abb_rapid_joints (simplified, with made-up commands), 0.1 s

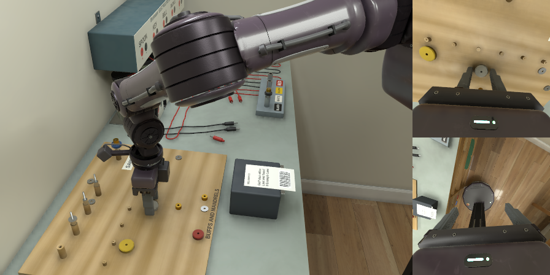R joints 157 22 -123 137 -43 40 -157, 300 -67 323, 0 0 -100, 0 -100 0, 110. L joints 92 108 -125 98 -57 -5 148, 233 563 27, 0 0 -100, 93 -36 0, 41. Torso joints 832. Base. Camera -377 631 635, 78 -25 -58, -30 -95 1
T_ROB_R: MoveAbsJ [156.7,22.5,-123.3,136.8,-42.7,39.5,-157.0], v10, fine, tool0;
T_ROB_R: g_MoveTo 110.0;
T_ROB_L: MoveAbsJ [92.4,107.8,-125.5,98.1,-56.9,-5.2,148.1], v10, fine, tool0;
T_ROB_L: g_MoveTo 40.8;
Set_torso [831.7];
Set_base [0.0,0.0,0.0];

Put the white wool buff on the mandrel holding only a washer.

T_ROB_R: MoveAbsJ [156.8,22.5,-123.3,136.9,-42.7,39.5,-157.0], v10, fine, tool0;
T_ROB_L: MoveAbsJ [92.1,107.1,-126.7,97.6,-55.3,-5.0,148.2], v50, fine, tool0;
Set_base [0.1,0.0,0.0];
